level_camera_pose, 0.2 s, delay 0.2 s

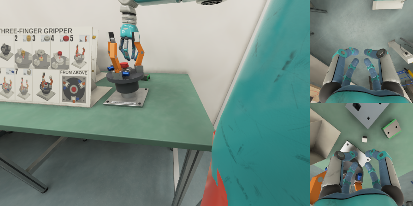R -116 89 538, -8 100 -1, 97 8 -21, 30, tips 0 -21 123, 22 0 123, 0 22 123, -21 0 123. L -535 -2 -182, -2 100 -4, 99 2 11, 23, tips 0 18 123, 18 0 123, 0 -18 123, -18 0 123. Base. Head -53 33. Camera 238, 0 55 84, 100 0 0
R471522385492600499597508479030t500500500i500500500m500500500r500500500 L366500204498600496599502511023t500500500i500500500m500500500r500500500 B500500500 E500500

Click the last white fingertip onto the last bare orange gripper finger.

R470533387491600497577505436030t500500499i501500500r500500499 Lt500501500i501500500
